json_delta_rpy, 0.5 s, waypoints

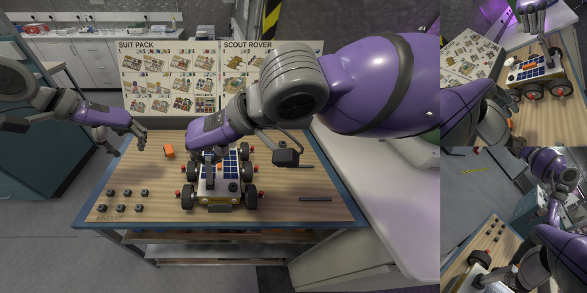R 396 27 1054, 27 2 -96, 6 100 4, 2, tips 16 34 124, 17 58 126, 7 45 63, -10 43 56. L 456 240 1027, 0 0 -100, -50 87 0, 41, tips 15 -19 124, 24 -75 126, 6 -75 125, -10 -40 66. Base. Head 0 45. Camera 165 0 1323, 71 0 -70, 0 -100 0

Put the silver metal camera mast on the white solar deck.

{"right": {"position": {"x": 0.8, "y": -0.1, "z": 6.3}, "grip": 0.08, "thumb": {"thumb_x": 0.0, "thumb_y": -3.4, "thumb_z": 0.3}, "index": {"index_x": -0.1, "index_y": 3.9, "index_z": 0.3}, "middle": {"middle_x": 0.0, "middle_y": 0.1, "middle_z": 0.1}, "ring": {"ring_x": 0.0, "ring_y": 0.1, "ring_z": 0.0}}, "left": {"position": {"x": 78.5, "y": -22.2, "z": -50.7}, "rotation": {"roll": -0.2, "pitch": -0.2, "yaw": -3.0}, "grip": 0.58, "thumb": {"thumb_x": 0.1, "thumb_y": 7.3, "thumb_z": 0.0}, "index": {"index_x": 0.0, "index_y": -7.1, "index_z": 0.0}, "middle": {"middle_x": 0.0, "middle_y": -8.0, "middle_z": -0.1}, "ring": {"ring_x": 0.0, "ring_y": 0.0, "ring_z": 0.1}}, "base": {"forward": 0.1, "left": 0.1, "turn_left": 0.0}}
